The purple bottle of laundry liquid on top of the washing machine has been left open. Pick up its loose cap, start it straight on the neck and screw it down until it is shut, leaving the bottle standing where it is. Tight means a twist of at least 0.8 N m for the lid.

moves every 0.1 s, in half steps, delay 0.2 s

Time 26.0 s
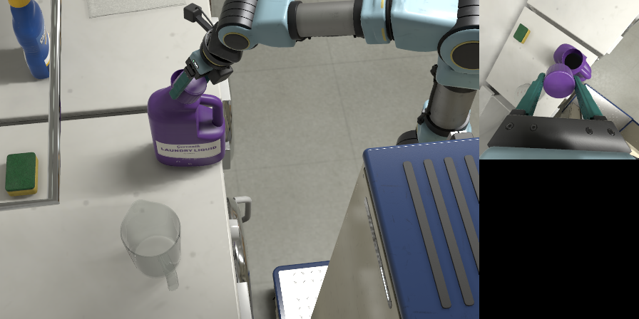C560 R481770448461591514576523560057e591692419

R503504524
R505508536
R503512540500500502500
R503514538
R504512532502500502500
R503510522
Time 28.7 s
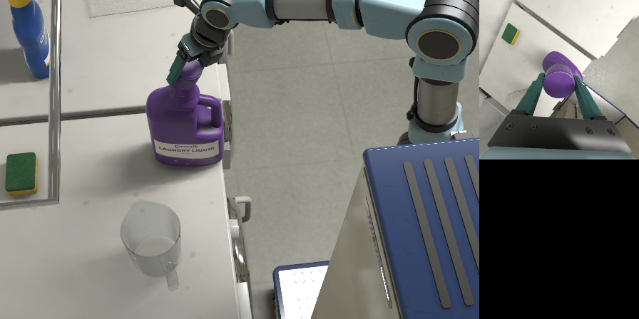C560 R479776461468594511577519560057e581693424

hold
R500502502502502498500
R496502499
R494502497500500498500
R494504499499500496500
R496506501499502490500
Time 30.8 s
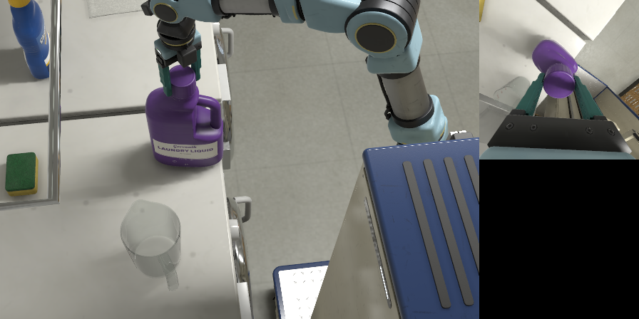C560 R477784461501600500581499558057e560700432

R500498500500500500500
R502498502
hold
hold
hold
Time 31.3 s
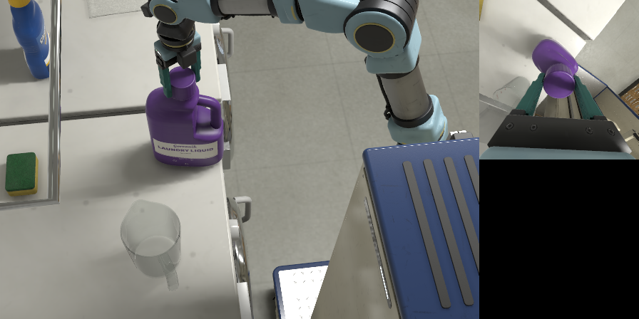C560 R477785461501600499581499558057e560700433

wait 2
R502502502502508500500
R502508502502520500500
R504514501500542500500
R504520499500570500500
R504526499500586500500
R504532499500592498500
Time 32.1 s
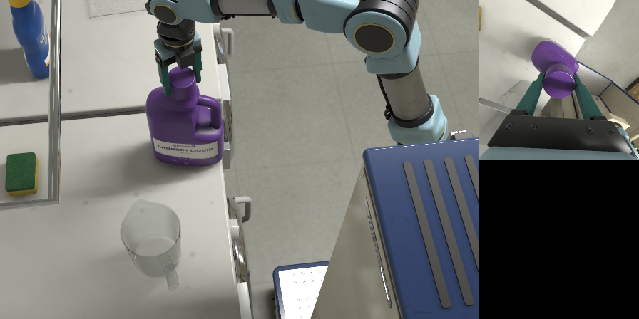C560 R477785461501600500589499545057e559700432

R504536499500592498500
R504540499498592498500
R504542499498592498500
R504544499498592498500
R504544499498592498500
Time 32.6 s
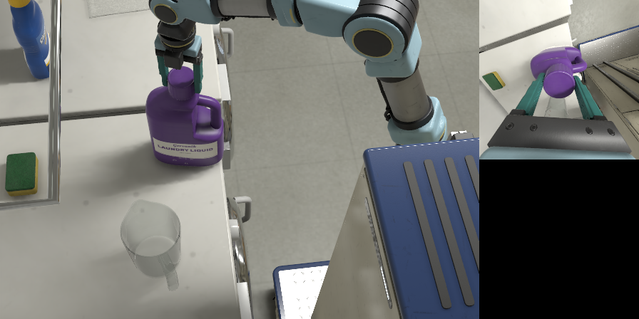C560 R477785461500600499594499466057e559700430

R504544499496592499500
R502544500496592499500
R502544500496592499500
R502544500496592499500
R504544499496592499500
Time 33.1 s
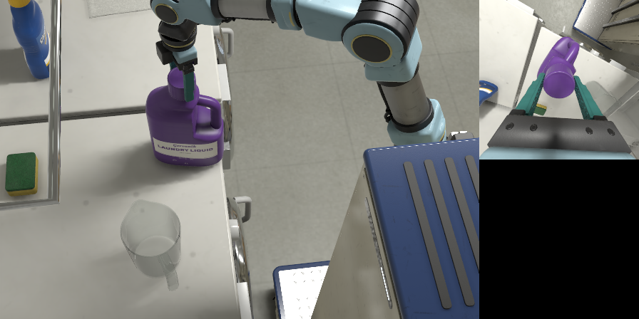C560 R477785461499600500538500407057e558700428

R504544499496592499500
R502546500496594499500
R502546500496592499500
R502546500496592499500
R502546500496592499500
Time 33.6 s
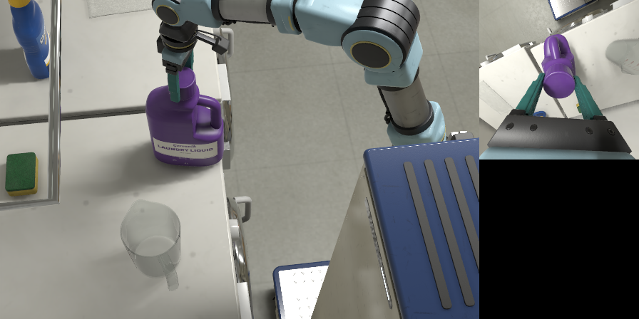C560 R477786461498600501456500410057e558700425

R502546500494592499500
R502544500494592501500
R502544500496594501500
R502544500496592501500
R502544500496592501500
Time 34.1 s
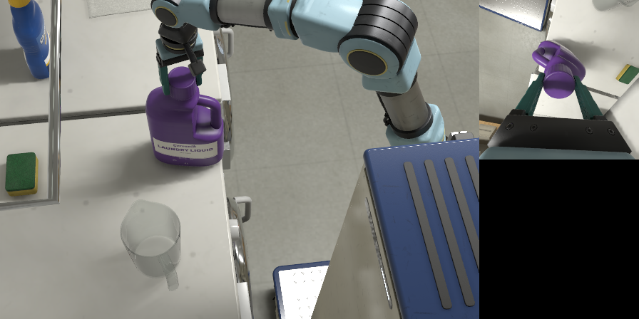C560 R477786461499600502407499464057e557700422

R502544500496592501500
R502544500498594500500
R502544502498592500500
R502544502498586502500
R502542500500560502500
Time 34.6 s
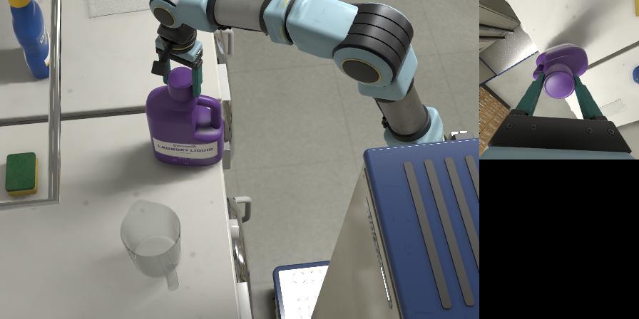C560 R477786461500600501415499552057e554701419

R501542496500528500500
R499544496500514500500
R500544498500512500500
hold
hold
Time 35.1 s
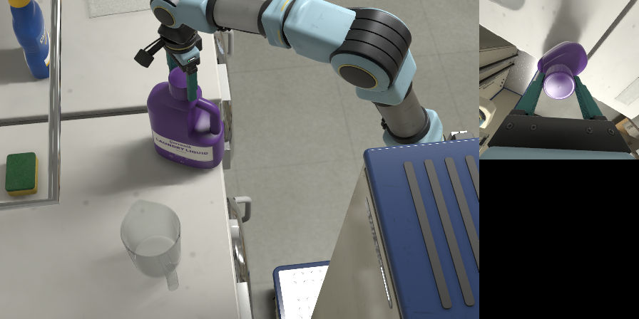C560 R478786461500600502443499582057e554701417

R500534498
R500524498
R500516498
R500508498500504500521
R500506498
hold
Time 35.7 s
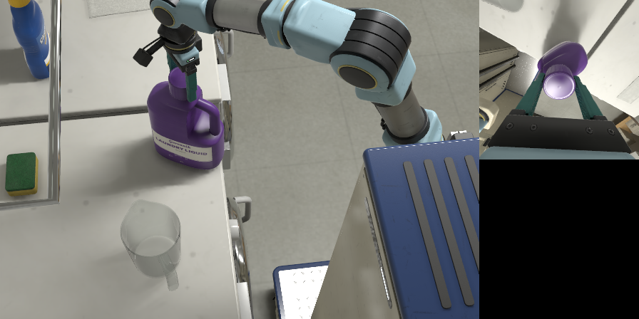C560 R478786461500600502446499584057e554702417

hold
R498504500498502500500
R498488500499502506500
R496470501502500512500e536484513
R496452501505500520500
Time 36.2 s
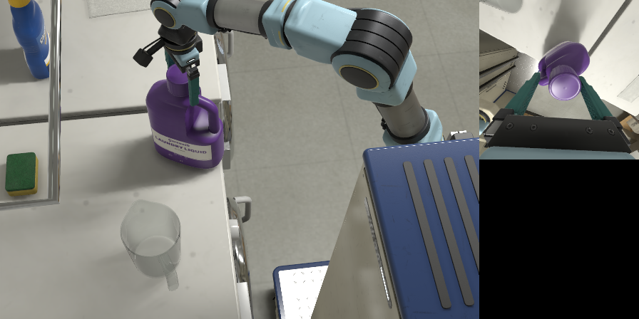C560 R478786461499600502447498585078e554701417

R498442500506500527500
R513432494508500529500
R533424488510500527500
R554438481507500525500
R566462477507498521500e632488523
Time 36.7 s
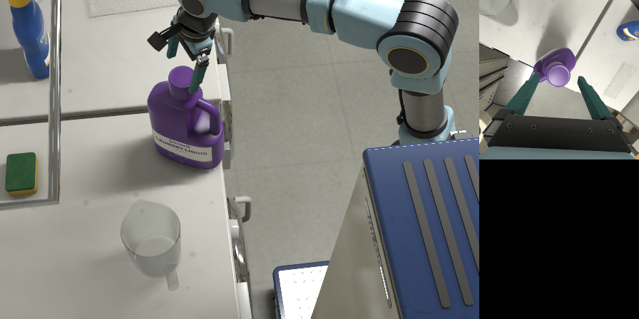C560 R478774461481598507449484584078e571695419

R564476477506500517500
R554480483506500513500
R539488487503500510500
R525494493501500506500
R511496494500500502500
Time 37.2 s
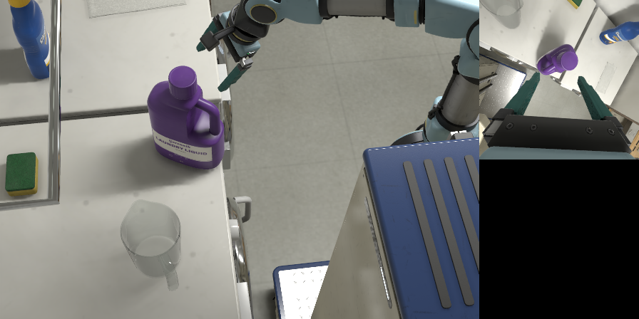C560 R494763455462591514453468582078e603693424

R504498497
hold
hold
hold
hold
hold
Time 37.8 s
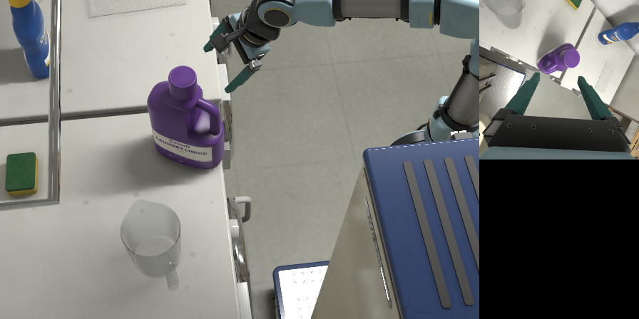C560 R496762454460591514454467582078e608693424

R500500502
hold
R500500500
hold
hold
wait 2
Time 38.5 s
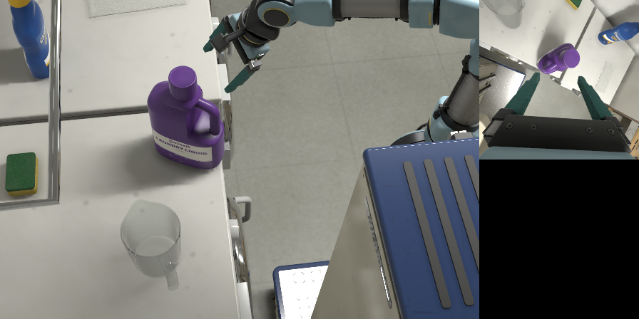C560 R496762454460591514454467582078e608693424

hold
hold
hold
hold
hold
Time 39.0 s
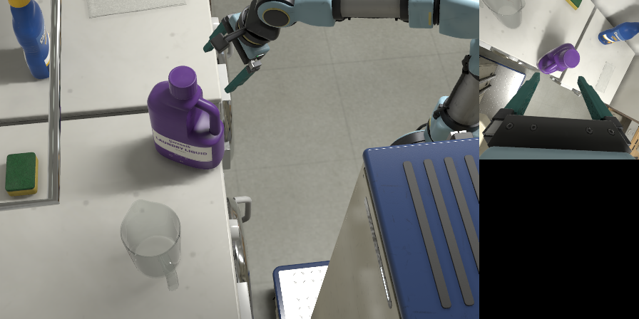C560 R496762454460591514454467582078e608693424

done
